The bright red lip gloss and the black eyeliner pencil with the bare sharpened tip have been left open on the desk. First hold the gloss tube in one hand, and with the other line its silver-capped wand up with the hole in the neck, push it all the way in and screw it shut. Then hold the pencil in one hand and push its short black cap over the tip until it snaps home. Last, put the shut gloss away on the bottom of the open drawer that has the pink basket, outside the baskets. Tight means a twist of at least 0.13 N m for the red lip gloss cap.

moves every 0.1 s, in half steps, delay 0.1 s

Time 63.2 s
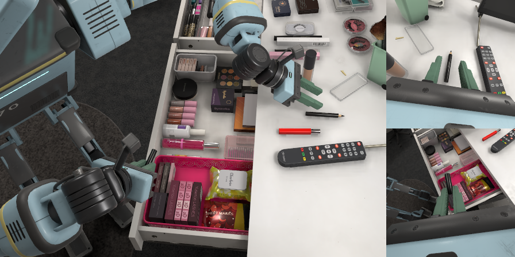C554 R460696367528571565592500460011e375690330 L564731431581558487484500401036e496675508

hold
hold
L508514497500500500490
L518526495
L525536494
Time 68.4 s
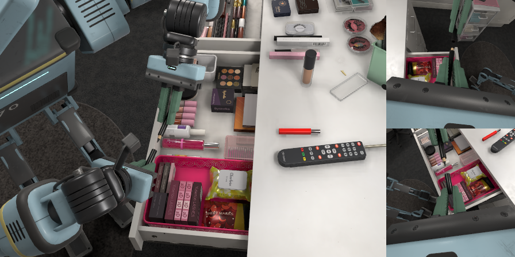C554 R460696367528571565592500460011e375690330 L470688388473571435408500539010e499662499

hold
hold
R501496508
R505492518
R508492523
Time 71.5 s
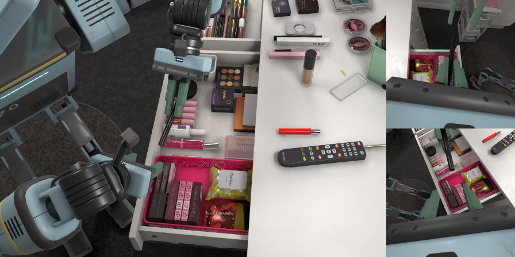C554 R459693366528571565592500461050e376688330 L476687393476570433406500534010e497665504

R481496454 L586500491498464498500
R490498475 L583506489497462496500
R497498490 L576514497495462497500
L574522505496460499500
L573528513496460499500
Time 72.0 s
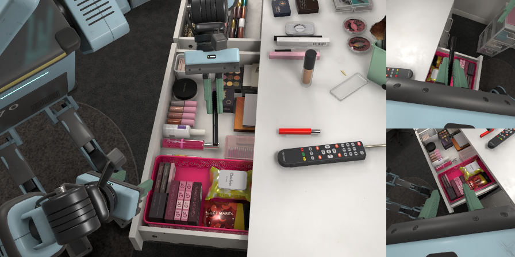C554 R455692357528571565592500461050e371687326 L499689392502568427400503500010e495669508

L572530520495462497500
L568534524495462497500
L567538526498462498500
L567540528498462498500
L567540530495462497500
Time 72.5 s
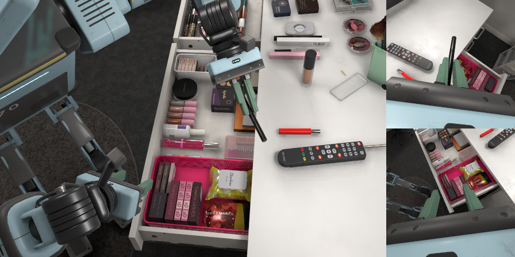C554 R455692357528571565592500461050e371687326 L520700399532565431408504461010e492675513

L566542535495462497500
L564544537496462499500
L564546537498462498500
L564546537498462498500
L563544539496462499500
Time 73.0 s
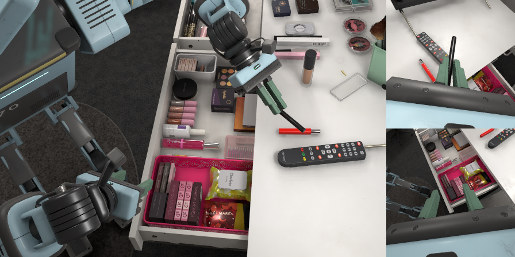C554 R455692357528571565592500461050e372687326 L538712409556562445428504431010e491678515

L563544541495460497500
L563546541497460496500
L561548541498462498500
L561546541496462499500
L561546541496462499500
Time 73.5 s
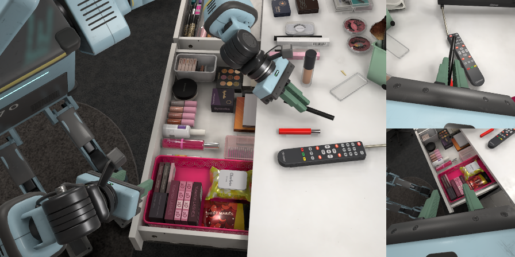C554 R455692357528571565592500461050e371687326 L555725421574559466457502410010e493677512

L559548542496462499500
Re500498500 L554550534496466499500e521490464
L544554526498474498500
L533556517500484500500
L521548505
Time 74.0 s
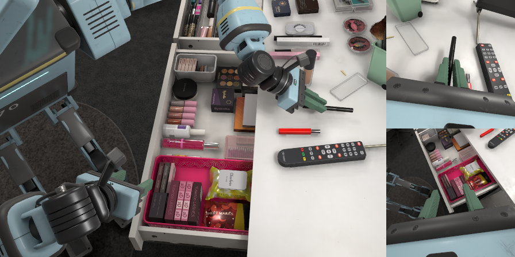C554 R455692357528571565592500461050e371687326 L568737429581557485482500402010e497674504

L510540500500498500500
L502530500
L500518500
hold
L500506500500500502516
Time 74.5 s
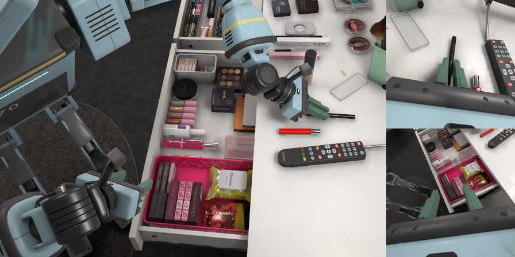C554 R455692357528571565592500461050e371687326 L570745429581557486483500401010e500674498

hold
hold
hold
hold
hold
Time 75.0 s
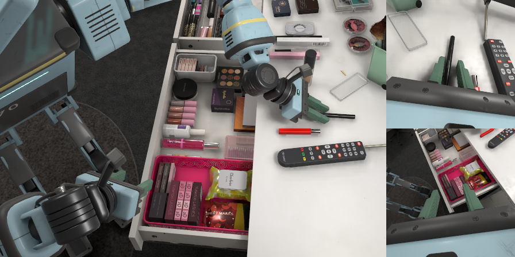C554 R455692357528571565592500461050e371687326 L570745428581557486483500401026e500674498

hold
hold
hold
L495488507500500502503
L487472508500498502512
